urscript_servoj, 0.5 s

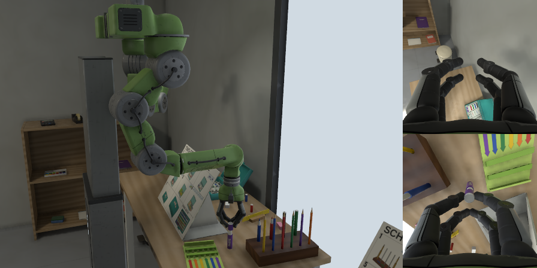R joints -4 -48 55 83 145 109 -5, 315 -183 859, -1 0 -100, -90 44 0, 13, tips 18 -15 146, 18 14 147, -18 5 145, -18 -6 145. L joints 54 -5 77 80 131 132 -118, 379 621 1322, 42 61 -67, 90 -35 25, 25, tips 18 21 147, 18 -20 147, -18 -20 147, -18 20 147. Torso joints 837. Base. Camera -227 -1258 1489, 36 90 -24, 93 -37 0
servoj([-0.0630, -0.8385, 0.9608, 1.4401, 2.5248, 1.9074, -0.0951]) # right
rq_move(228) # right
set_thumb([0.018, -0.015, 0.146]) # right
set_index([0.018, 0.014, 0.147]) # right
set_middle([-0.018, 0.005, 0.145]) # right
set_ring([-0.018, -0.006, 0.145]) # right
servoj([0.9503, -0.0788, 1.3353, 1.4020, 2.2858, 2.3029, -2.0666]) # left
rq_move(204) # left
set_thumb([0.018, 0.021, 0.147]) # left
set_index([0.018, -0.020, 0.147]) # left
set_middle([-0.018, -0.020, 0.147]) # left
set_ring([-0.018, 0.020, 0.147]) # left
set_torso([0.837])
set_base([0.000, 0.000, 0.0000])

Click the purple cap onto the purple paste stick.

servoj([-0.0642, -0.8070, 0.9182, 1.4120, 2.5501, 1.8553, -0.0675]) # right
rq_move(254) # right
set_thumb([0.018, -0.005, 0.142]) # right
set_index([0.018, -0.002, 0.140]) # right
set_middle([-0.018, -0.007, 0.139]) # right
set_ring([-0.018, 0.007, 0.140]) # right
set_index([0.018, -0.021, 0.147]) # left
set_middle([-0.018, -0.021, 0.147]) # left
set_ring([-0.018, 0.021, 0.147]) # left
set_base([0.000, 0.000, 0.0001])
